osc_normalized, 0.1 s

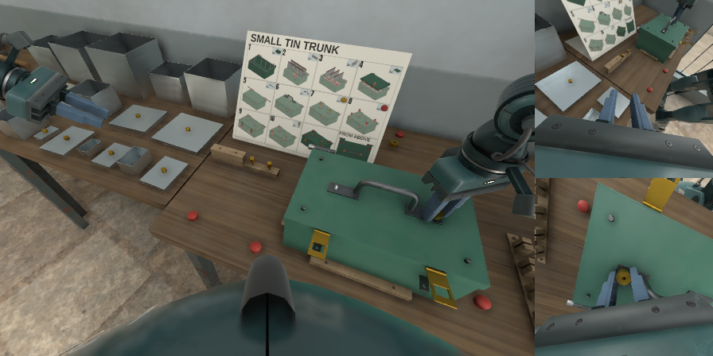R 348 -300 929, 0 0 -100, -23 97 0, 23. L 538 351 998, 8 -82 -57, -100 -9 0, 24. Base. Head 0 48. Camera 108 0 1285, 67 0 -74, 0 -100 0

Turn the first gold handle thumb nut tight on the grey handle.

[0.000, 0.000, 0.000, 0.000, 0.000, -0.338, 1.00, 0.000, 0.000, 0.000, 0.000, 0.000, 0.000, 0.57, 0.000, 0.000, 0.000, 0.000, 0.000]
